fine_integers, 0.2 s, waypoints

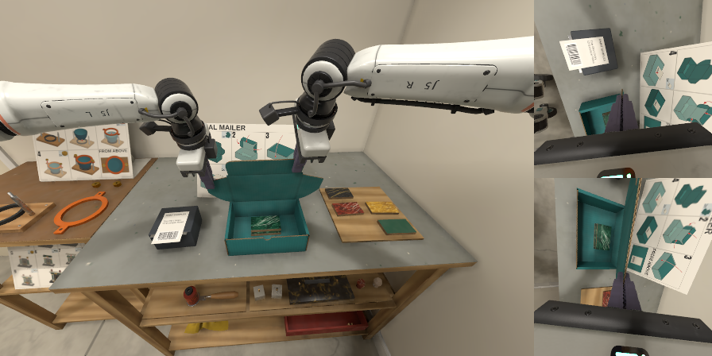R 577 -11 254, 44 9 -89, 88 18 45, 2. L 554 234 188, 30 6 -95, 93 19 31, 2. Base. Head 8 36. Camera 157 12 514, 80 11 -59, 13 -99 0
57674,-1110,25403,17734,21683,5117,227,55409,23387,18850,18494,22627,3579,195,0,0,0,1352,6252

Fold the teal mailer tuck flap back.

57240,-1279,25112,16942,20715,6539,3,55413,23415,18819,18483,22601,3574,0,2,1,1,1345,6254
